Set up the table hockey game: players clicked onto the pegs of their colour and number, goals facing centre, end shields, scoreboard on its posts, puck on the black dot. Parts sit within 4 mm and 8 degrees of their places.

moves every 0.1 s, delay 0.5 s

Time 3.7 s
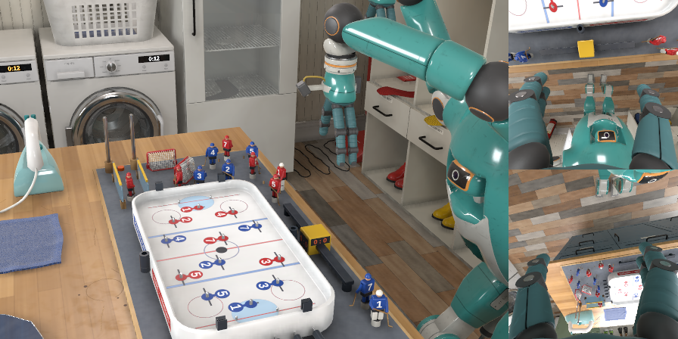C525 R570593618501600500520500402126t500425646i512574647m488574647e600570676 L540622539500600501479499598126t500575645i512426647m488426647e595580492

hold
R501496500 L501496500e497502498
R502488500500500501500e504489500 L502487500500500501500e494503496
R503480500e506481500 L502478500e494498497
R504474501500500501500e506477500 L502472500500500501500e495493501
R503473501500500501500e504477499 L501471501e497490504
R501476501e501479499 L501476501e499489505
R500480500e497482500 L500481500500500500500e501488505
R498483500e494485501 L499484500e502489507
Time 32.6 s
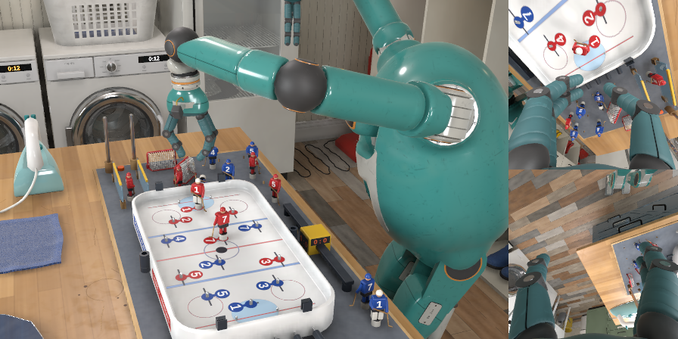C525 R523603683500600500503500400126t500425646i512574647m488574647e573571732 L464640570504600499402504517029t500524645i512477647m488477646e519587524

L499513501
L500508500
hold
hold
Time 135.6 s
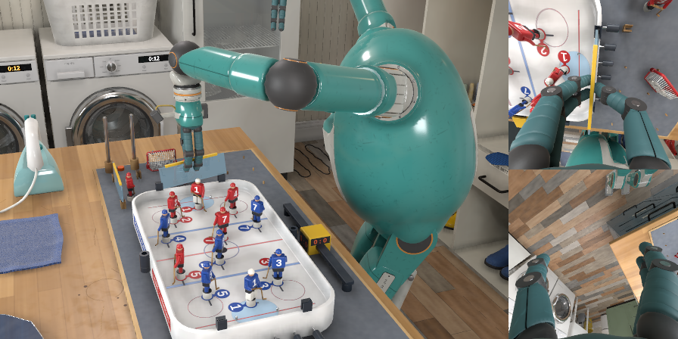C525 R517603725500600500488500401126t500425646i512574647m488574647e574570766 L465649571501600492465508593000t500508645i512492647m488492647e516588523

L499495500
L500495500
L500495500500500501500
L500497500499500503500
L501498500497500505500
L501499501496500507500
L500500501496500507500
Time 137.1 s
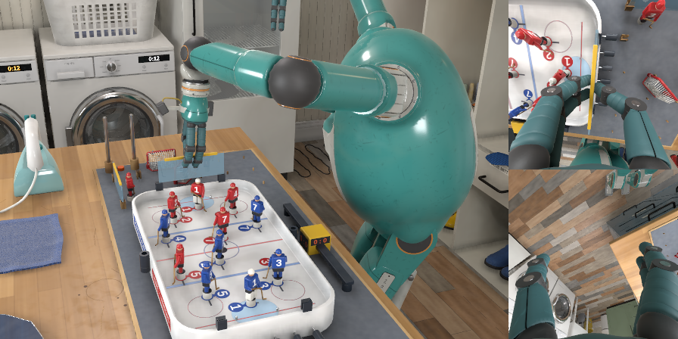C525 R517603725500600500488500401126t500425646i512574647m488574647e574570766 L464647571490599486464509593000t500508645i512492647m488492647e518586522

L503507501
L501499500
L501498500t500494498m500508497
hold
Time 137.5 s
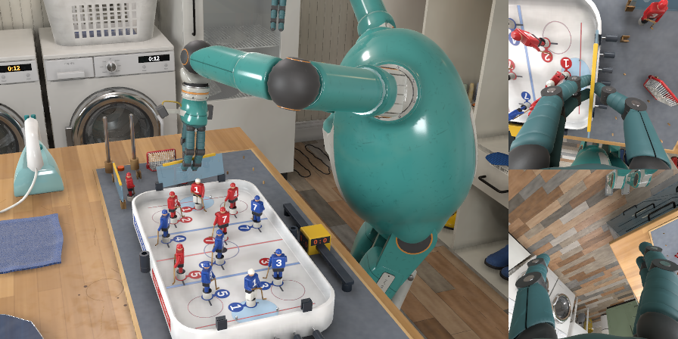C525 R517603724500600500488500401126t500425646i512574647m488574647e574570766 L464649571489598486464509593000t500508645i512492647m488492647e517587522

hold
hold
hold
L501500500
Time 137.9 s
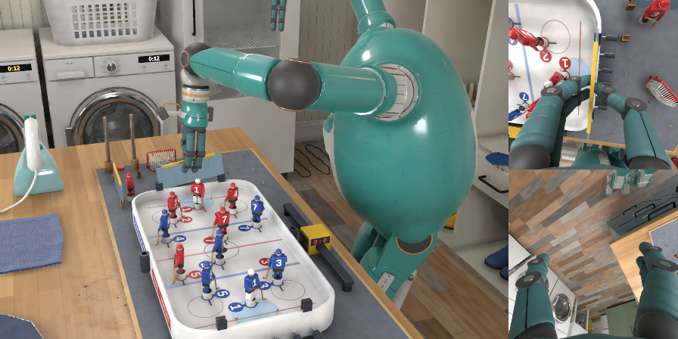C525 R517603725500600500488500401126t500425646i512574647m488574647e574570766 L464649571490598486464509593000t500508645i512492647m488492647e517587522

hold
hold
hold
L500499500
L500496500
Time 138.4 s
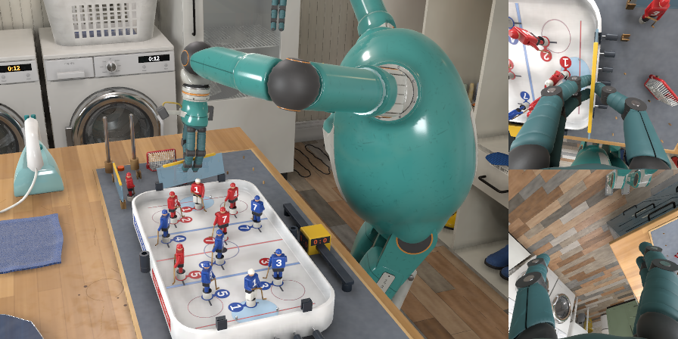C525 R517603725500600500488500401126t500425646i512574647m488574647e574570766 L464649571490599486464509593000t500508645i512493647m488493647e517587522

L500494500
L500494500
L500496500499500502500
L500498500498501505500
L500500500498501507500
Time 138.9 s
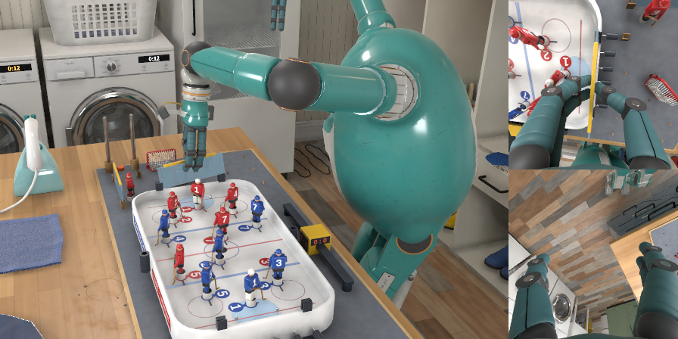C525 R517603725500600500488500401126t500425646i512574647m488574647e574570766 L464649571490599486464509593000t500508645i512493647m488493647e517587522

L501500500498501507500
L501502500498500505500
L500504500
L500506500
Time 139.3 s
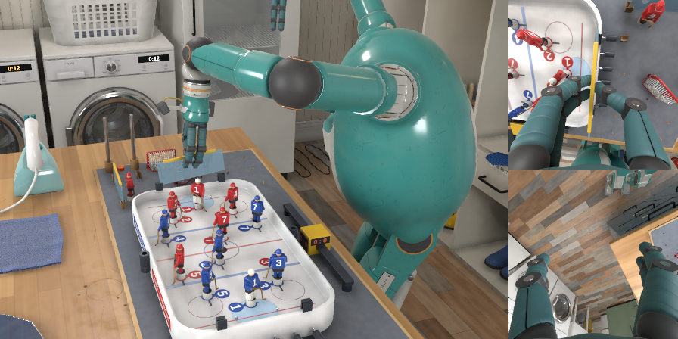C525 R517603725500600500488500401126t500425646i512574647m488574647e574570766 L464647571488598485464509593000t500508645i512493647m488493647e518587522

L500506500
L500506500
L500505500
L500505500
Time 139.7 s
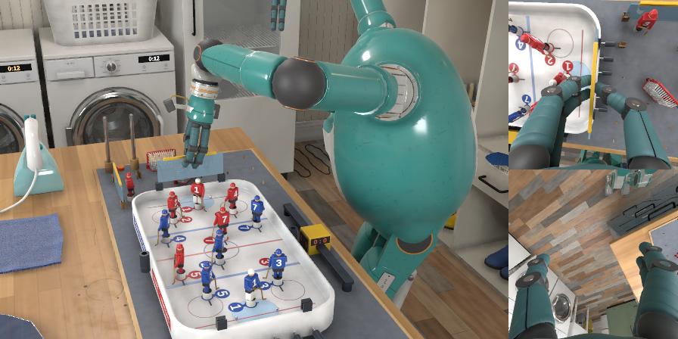C525 R517603725500600500488500401126t500425646i512574647m488574647e574570766 L464647571479596482464509593000t500508645i512493647m488493647e519586521

L500506500
L500505500
hold
hold
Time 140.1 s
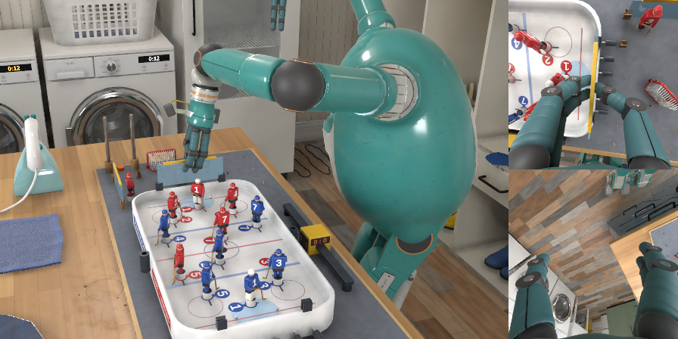C525 R517603725500600500488500401126t500425646i512574647m488574647e574570766 L464650571479596482464509593000t500508645i512493647m488493647e519587521

hold
L500500500t500497498i500504498m500504498
Lt500501500i500501500m500501500
Lt500502500i500498500m500498500
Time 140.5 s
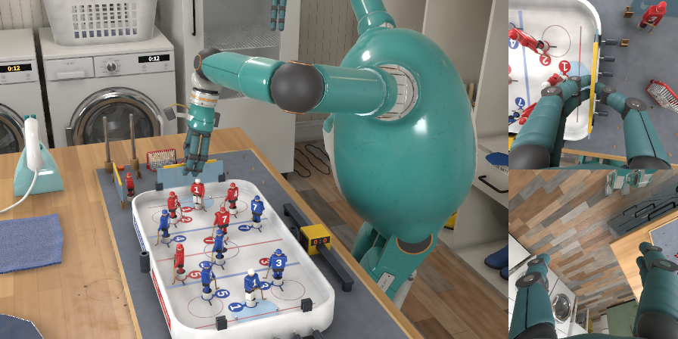C525 R517603725500600500488500401126t500425646i512574647m488574647e574570766 L464652571479596482464509593000t500508645i512493647m488493647e519588521

Lt500503500i500497500m500497500
Lt500503500i500496500m500496500
L500498499t500507500i500493500m500492500
L500489499t500505500m500494500
L499480500500501500500i500496500
L495474502499504499500t500505501i500495500m500495500
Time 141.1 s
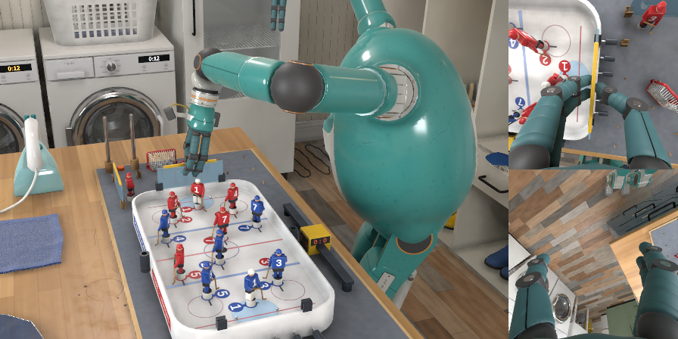C525 R517603725500600500488500401126t500425646i512574647m488574647e574570766 L464652571479596482464509593002t500510645i512492647m488491647e519588521

L490474504499510497500
L479481508498520495500
L470490512497529492500t500501500e480498519
L465496514497534491500e476500524
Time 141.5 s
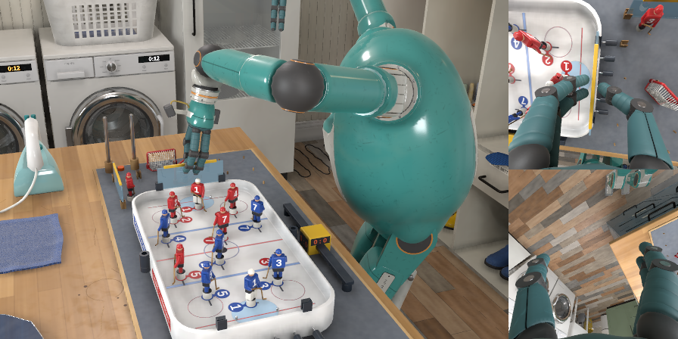C525 R517603725500600500488500401126t500425646i512574647m488574647e574570766 L464649571479596482464509593014t500516645i512485647m488485647e519588521

L462499515498537492500e475503526
L462500515498539492500
L463501514498539492500
L462500515499539493500
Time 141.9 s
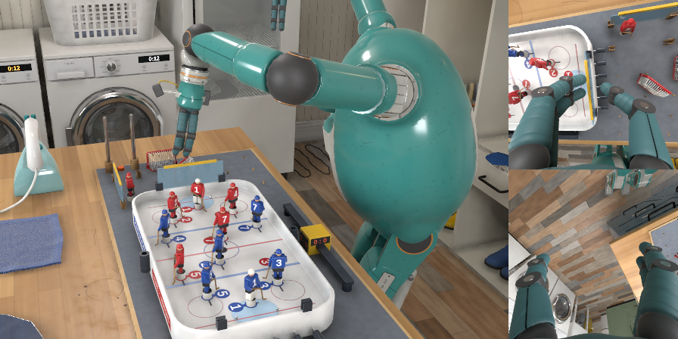C525 R517603725500600500488500401126t500425646i512574647m488574647e574570766 L458639573481597485486513598021t500520646i512482647m488481647e517585524

L462502515500539494500
L464507514501537495500
L467514512501534496500
L474527509500526497500
